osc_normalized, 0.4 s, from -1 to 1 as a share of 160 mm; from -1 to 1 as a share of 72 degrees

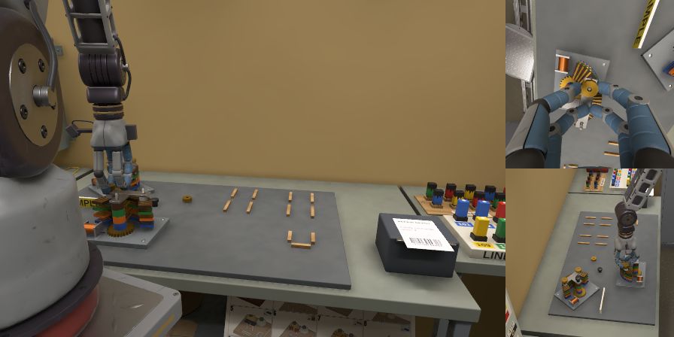R 629 251 115, -1 0 -100, 89 46 -1, 19, tips 18 -17 147, 18 18 146, -18 6 143, -18 -8 142. Base. Camera 84 -312 388, 87 38 -31, 40 -92 1

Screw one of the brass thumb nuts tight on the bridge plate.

[-0.094, 0.001, 0.000, -0.008, -0.006, -0.712, 0.93, 0.000, 0.000, 0.000, 0.000, 0.000, 0.000, 0.000, 0.000, 0.000, 0.000, 0.000, 0.000, 0.000, 0.000, 0.000]
